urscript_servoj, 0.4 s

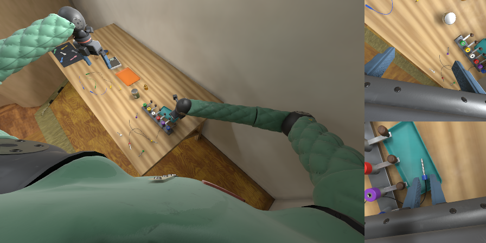R joints 55 20 -94 104 -143 63 -139, 604 176 40, 26 33 -91, 79 -62 0, 18. L joints 28 76 -27 107 78 -95 23, 651 603 326, 0 0 -100, 0 -100 0, 110. Torso joints 869. Camera 128 22 811, 49 11 -86, 22 -97 0
servoj([0.9542, 0.3428, -1.6487, 1.8157, -2.4970, 1.1053, -2.4305]) # right
rq_move(212) # right
servoj([0.4934, 1.3235, -0.4769, 1.8734, 1.3671, -1.6593, 0.4059]) # left
rq_move(0) # left
set_torso([0.869])

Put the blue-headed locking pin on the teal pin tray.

servoj([1.0113, 0.3618, -1.6093, 1.9141, -2.4370, 1.1903, -2.4133]) # right
rq_move(161) # right
